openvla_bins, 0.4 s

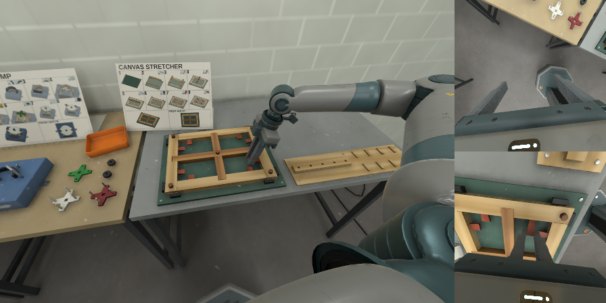R 91 27 706, -27 70 67, 14 71 -69, 22. L -513 184 187, 0 69 72, 75 -48 45, 128. Base. Head -25 46. Camera 565, 0 -69 -72

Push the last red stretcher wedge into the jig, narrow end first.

129 132 133 132 154 105 37 127 128 128 128 128 128 255 128 128 128 128 128
